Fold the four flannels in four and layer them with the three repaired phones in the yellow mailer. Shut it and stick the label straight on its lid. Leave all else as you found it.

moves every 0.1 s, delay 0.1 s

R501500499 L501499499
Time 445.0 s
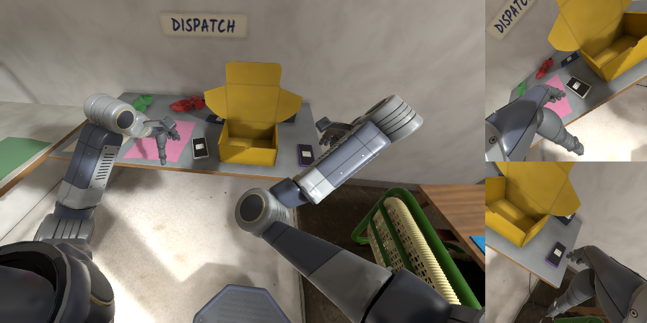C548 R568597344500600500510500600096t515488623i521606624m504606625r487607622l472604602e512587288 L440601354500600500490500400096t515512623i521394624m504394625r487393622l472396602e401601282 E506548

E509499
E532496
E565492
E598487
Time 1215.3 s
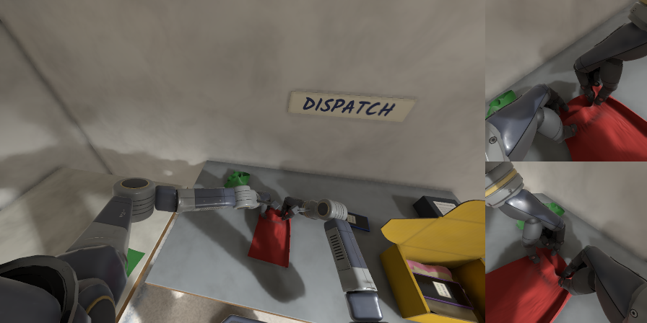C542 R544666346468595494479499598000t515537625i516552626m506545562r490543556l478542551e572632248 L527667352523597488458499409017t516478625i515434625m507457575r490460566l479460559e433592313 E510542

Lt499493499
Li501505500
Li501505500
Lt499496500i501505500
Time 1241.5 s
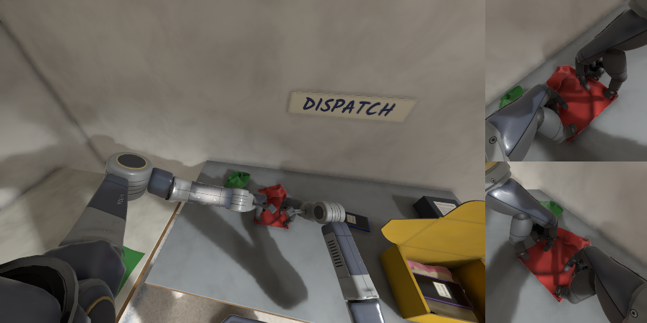C543 R543665343474596495484501599020t515522625i515572625m506544574r490541566l479539559e572633245 L522666347518598489458497409020t515478624i515429625m506457574r490460566l478461560e433577317 E510542

R500504500 L500504499499500500500
Ri499500500
R499502499 L499503499500500500500
Rt499500499
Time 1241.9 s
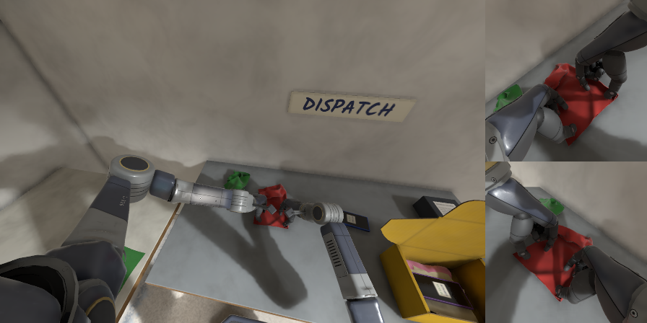C542 R544667344474596495484501599020t516522625i516571625m506544574r490541566l479539559e572633246 L522667348518598488458497409020t515478624i515429625m506457574r490460566l478461560e434578318 E510542

R500502499500500500500 Li500500501
hold
Rt500504500i500497500 Lt500495500i500503501
Ri500496500 Li500506500
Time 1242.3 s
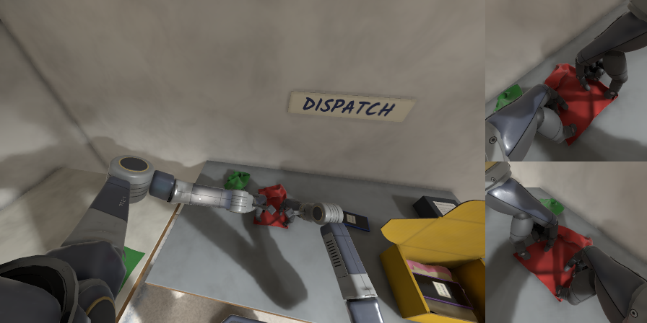C542 R544667344474596495484501599020t515522624i515571625m506544574r490541566l479539559e572633245 L522667348519598489458498409020t515478624i515429626m506457574r490460566l478461560e433578318 E510542

Ri500496500 Lt500495500i500506500
Rt500504500i500495500 Lt499495500i500508499
Ri500495500 Lt499495500i500507500
Rt499504500i500495500 Lt499495500i500507500
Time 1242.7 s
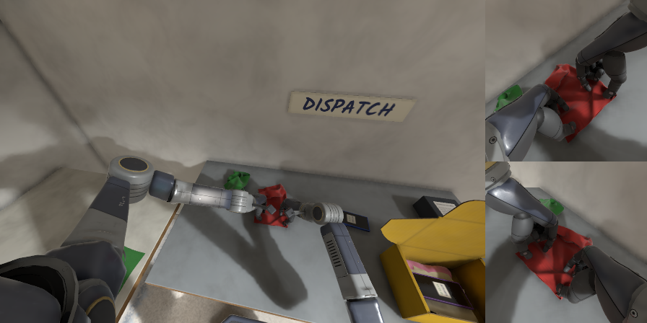C542 R544667344474596495484501599015t516525624i515568625m506544574r490541566l479539559e572633245 L522667348519598489458498409013t516473625i515433626m506457574r490460566l478461560e433578317 E510542

Rt499504500i500494500 L499503498t500495500i501506500
Ri500494500 Lt500494499i501506499
R500502498t500504500i500493500 Lt500494500i500503499
Rt500504500i501492499 Lt500494499
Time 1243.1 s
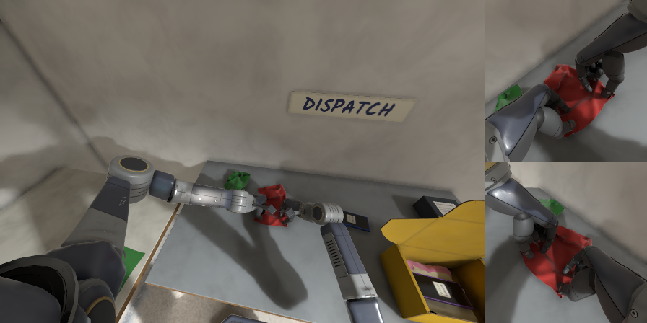C542 R544667344474596495484500599010t515529624i515564626m506544574r490541566l479539559e572633245 L522666348519598489458498409007t515470625i516438626m506457574r490460566l478461560e433578318 E510542

Rt500505500i501492499 Lt500495500
Rt500505500i501492499 Lt500494500
Rt499505500
Rt499506500i500494500 Lt499494500
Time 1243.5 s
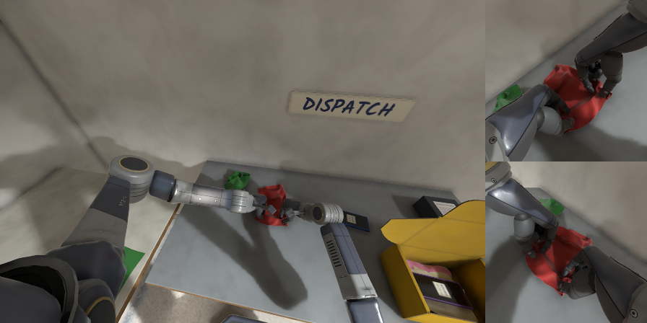C542 R543667344474596495484501599002t516533625i516557626m506544574r490541566l479539559e572633245 L522667348519598488458497409001t516465625i516439626m506457574r490460566l478461560e433578318 E510542

Rt499506500i500494499 Lt499493499
Rt499507500i501494499 Li500502500
Rt499505499i501493498 Lt500492497i501507498m500500499r500500499l501500499
Rt499508498 Lt500488495i502512496m500500497r500500497l501500497
